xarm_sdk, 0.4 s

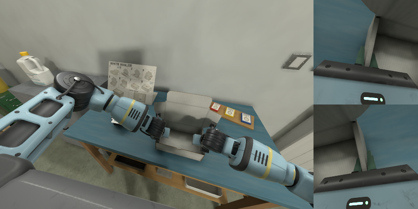R 488 -161 20, 46 -4 -89, -8 -100 1, 10. L 504 68 20, 47 -3 -88, -7 -100 -1, 10. Base. Camera 143 17 565, 74 15 -65, 20 -98 0
right.set_servo_cartesian([487.6, -161.1, 19.9, 179.5, -27.6, -4.3])
right.set_gripper_position(75)
left.set_servo_cartesian([503.7, 68.3, 20.4, -179.7, -27.9, -4.0])
left.set_gripper_position(74)
base.move(0.0, 0.0, 0.0)

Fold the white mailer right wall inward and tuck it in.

right.set_servo_cartesian([489.5, -161.4, 11.7, 178.1, -29.0, -4.1])
right.set_gripper_position(228)
left.set_servo_cartesian([504.7, 71.6, 13.1, -179.1, -29.8, -4.3])
left.set_gripper_position(236)
base.move(-0.1, 0.1, 0.0)
